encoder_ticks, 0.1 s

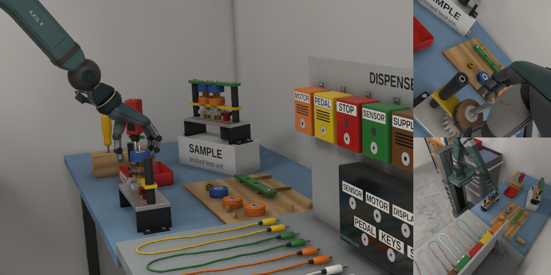R joints -3 9 135 0 0, 502 36 968, 0 0 -100, 100 5 0, 60, tips 15 9 124, 21 84 125, 4 85 125. Torso joints 625. Base. Camera 59 -1483 1320, 38 90 -20, 92 -40 -6
2018,2146,3580,2048,2047,60,15,9,124,21,84,125,4,85,125,625,0,0,2048

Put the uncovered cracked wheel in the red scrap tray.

2017,2180,3588,2005,2047,55,15,11,124,21,82,125,4,82,125,625,0,0,2048
